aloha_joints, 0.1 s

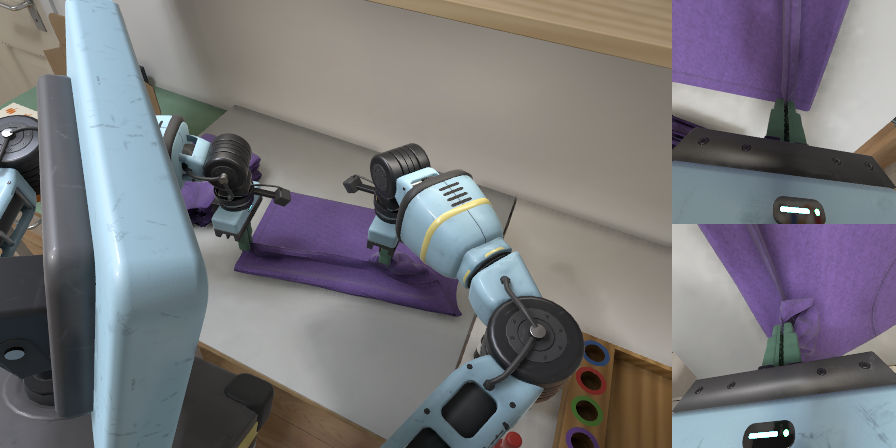R joints 134 33 -98 84 102 -91 -38, 576 -190 80, 0 0 -100, 100 -2 0, 2. L joints 134 23 -102 93 -77 83 -15, 524 83 44, 1 0 -100, -99 -12 -1, 3. Torso joints 367. Base. Camera 55 -296 743, 62 25 -74, 39 -92 2
[2.343, 0.407, -1.774, 1.627, -1.350, 1.451, -0.266, 0.03, 2.338, 0.578, -1.704, 1.473, 1.776, -1.592, -0.668, 0.02, 0.367, 0.000, 0.000, 0.000]

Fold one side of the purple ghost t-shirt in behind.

[2.362, 0.417, -1.762, 1.668, -1.336, 1.464, -0.236, 0.05, 2.380, 0.618, -1.684, 1.514, 1.802, -1.638, -0.566, 0.00, 0.367, 0.000, 0.000, 0.000]
